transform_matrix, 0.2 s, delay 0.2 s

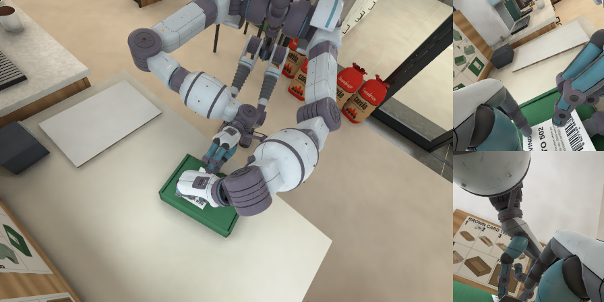R 869 3 110, 85 -13 -50, 46 -27 85, 11, tips 21 34 154, 24 77 155, 8 54 92. L 951 -13 96, 0 -1 -100, -3 100 -1, 13, tips 21 -34 153, 23 -81 155, 9 -55 93. Base. Camera 1159 53 740, -52 -4 -85, -33 93 16
right matrix: 0.244 0.459 0.854 0.869 0.954 -0.272 -0.127 0.003 0.174 0.846 -0.504 0.110; gripper: 0.011; thumb: 0.021 0.034 0.154; index: 0.024 0.077 0.155; middle: 0.008 0.054 0.092
left matrix: -0.999 -0.032 -0.001 0.951 -0.032 0.999 -0.014 -0.013 0.001 -0.014 -1.000 0.096; gripper: 0.013; thumb: 0.021 -0.034 0.153; index: 0.023 -0.081 0.155; middle: 0.009 -0.055 0.093
base: 0.000 0.000 0.000

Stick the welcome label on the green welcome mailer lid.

right matrix: 0.193 0.492 0.849 0.853 0.971 -0.218 -0.095 0.006 0.138 0.843 -0.521 0.114; gripper: 0.007; thumb: 0.022 0.038 0.153
left matrix: -0.999 -0.032 -0.001 0.952 -0.032 0.999 -0.018 -0.012 0.001 -0.018 -1.000 0.093; gripper: 0.016; thumb: 0.020 -0.032 0.154; index: 0.023 -0.081 0.154
